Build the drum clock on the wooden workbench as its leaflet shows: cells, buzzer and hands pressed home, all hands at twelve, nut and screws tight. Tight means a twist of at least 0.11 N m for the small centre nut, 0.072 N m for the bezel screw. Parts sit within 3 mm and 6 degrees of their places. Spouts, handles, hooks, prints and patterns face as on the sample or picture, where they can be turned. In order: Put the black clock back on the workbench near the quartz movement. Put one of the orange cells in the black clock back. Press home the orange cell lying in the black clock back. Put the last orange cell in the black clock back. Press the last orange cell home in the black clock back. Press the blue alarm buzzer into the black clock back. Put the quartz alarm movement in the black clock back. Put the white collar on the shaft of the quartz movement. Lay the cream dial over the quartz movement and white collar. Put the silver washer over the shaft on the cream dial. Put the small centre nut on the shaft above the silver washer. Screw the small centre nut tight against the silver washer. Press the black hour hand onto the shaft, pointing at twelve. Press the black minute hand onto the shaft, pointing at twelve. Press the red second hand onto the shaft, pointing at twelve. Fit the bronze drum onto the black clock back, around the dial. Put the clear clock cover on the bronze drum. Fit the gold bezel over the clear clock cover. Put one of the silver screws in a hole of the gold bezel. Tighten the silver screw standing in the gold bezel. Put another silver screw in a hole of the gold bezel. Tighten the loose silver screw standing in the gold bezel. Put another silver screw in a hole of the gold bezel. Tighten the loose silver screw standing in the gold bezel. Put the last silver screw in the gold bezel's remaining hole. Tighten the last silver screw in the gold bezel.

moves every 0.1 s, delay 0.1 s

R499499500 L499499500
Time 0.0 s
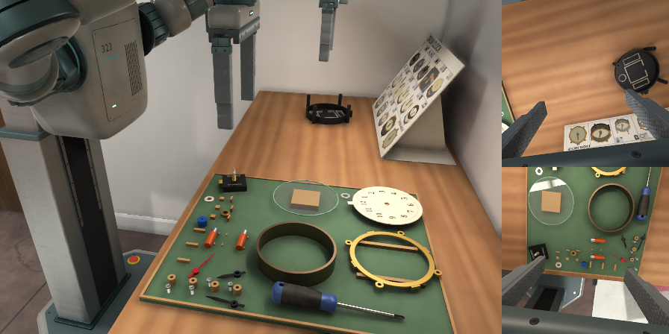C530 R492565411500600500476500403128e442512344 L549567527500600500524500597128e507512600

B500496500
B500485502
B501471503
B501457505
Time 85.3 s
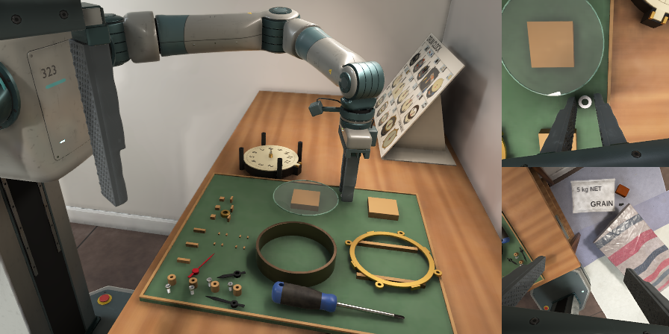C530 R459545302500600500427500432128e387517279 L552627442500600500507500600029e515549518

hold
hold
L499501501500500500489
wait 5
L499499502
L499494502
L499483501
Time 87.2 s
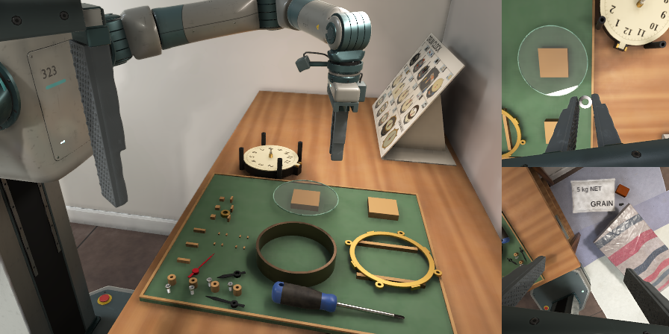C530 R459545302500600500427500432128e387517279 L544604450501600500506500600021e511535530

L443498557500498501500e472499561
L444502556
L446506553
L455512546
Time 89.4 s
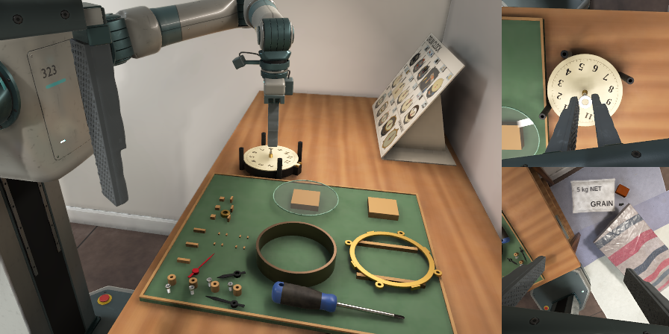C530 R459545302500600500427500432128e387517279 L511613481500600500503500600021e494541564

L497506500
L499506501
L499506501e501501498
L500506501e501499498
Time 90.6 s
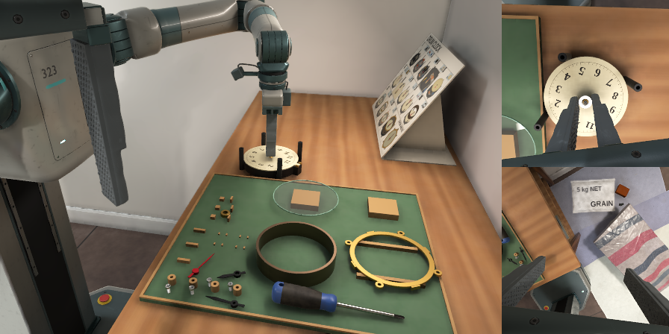C530 R459545302500600500427500432128e387517279 L511620481500600500503500600021e494544564

L500507500
L499506500
L499499501
hold
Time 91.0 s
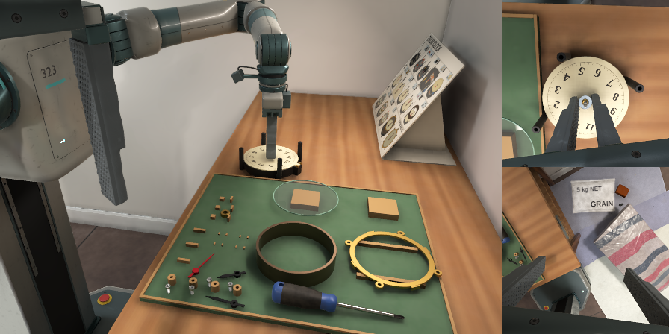C530 R459545302500600500427500432128e387517279 L511621481500600500503500600022e495544564

hold
hold
hold
hold
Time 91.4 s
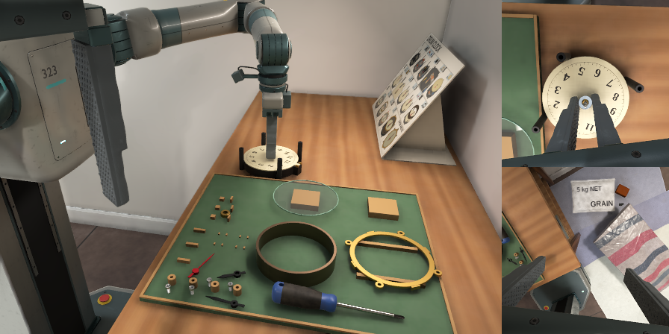C530 R459545302500600500427500432128e387517279 L511621481500600500503500600021e494544564

L500493500
L500486500
L500477500
L500474501
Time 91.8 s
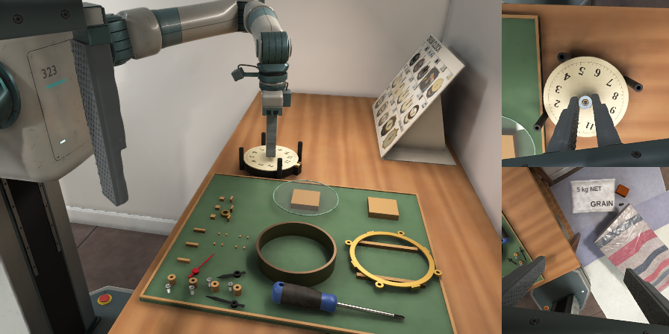C530 R459545302500600500427500432128e387517279 L511619481500600499503501600021e494544564

L502478501
L506485501
L505492501
L503497501501501500500
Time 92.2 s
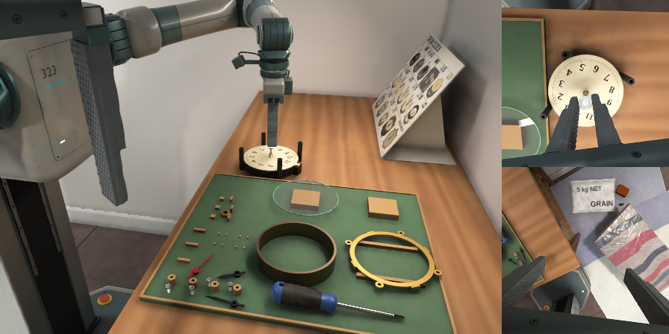C530 R459545302500600500427500432128e387517279 L512612481500600499503501600021e494541564

hold
hold
hold
L499500501
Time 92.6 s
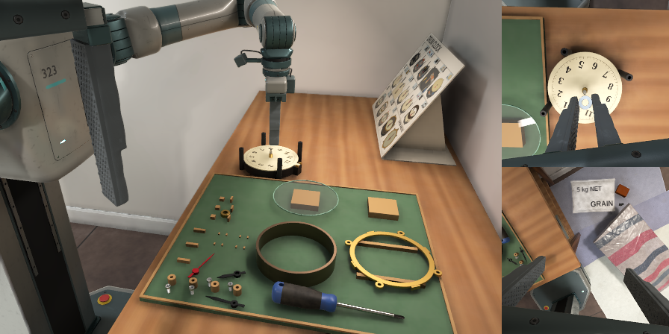C530 R459545302500600500427500432128e387517279 L512611481500600500504500600021e494540564

L498502501
L496503501
L495504501
L495505501
L496506501499500500500
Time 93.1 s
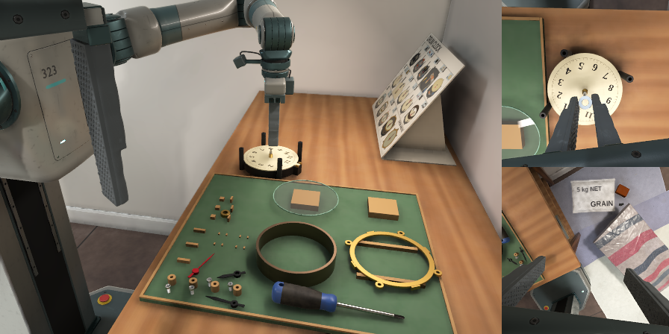C530 R459545302500600500427500432128e387517279 L512612481500600500504500600021e494541564

L497506501
L498506501
L498506501
L499506500
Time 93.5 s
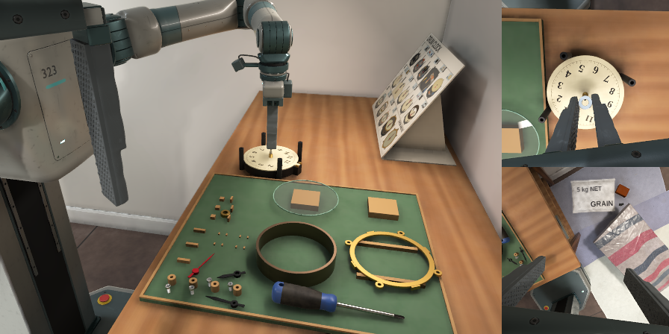C530 R459545302500600500427500432128e387517279 L511614481500600500504500600021e494542564

L499506500
L499506500
L499507501
L499507501
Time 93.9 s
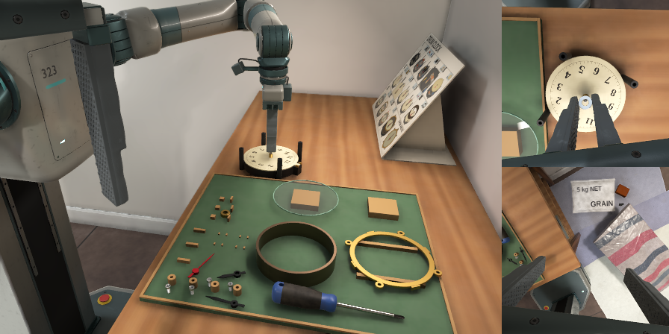C530 R459545302500600500427500432128e387517279 L511617481500600500504500600021e494543564

L499507501
L499506500e501499499
L500506500e502501497
L500506500e502502497
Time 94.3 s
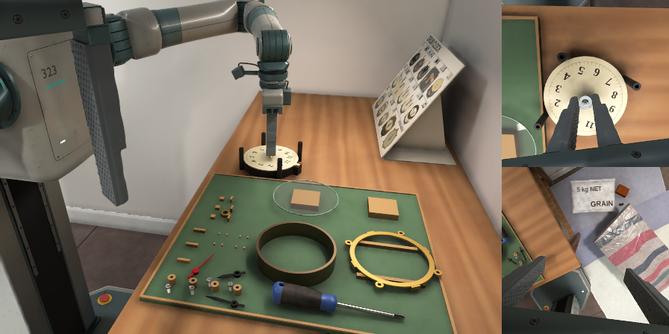C530 R459545302500600500427500432128e387517279 L511619481500600500504500600021e494544564

L499506501e501503499
L499507501
L499505501
L499499501
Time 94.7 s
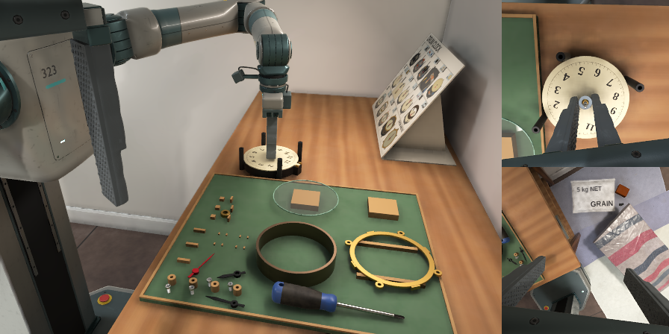C530 R459545302500600500427500432128e387517279 L511621481500600500504500600021e494545564

hold
hold
hold
hold
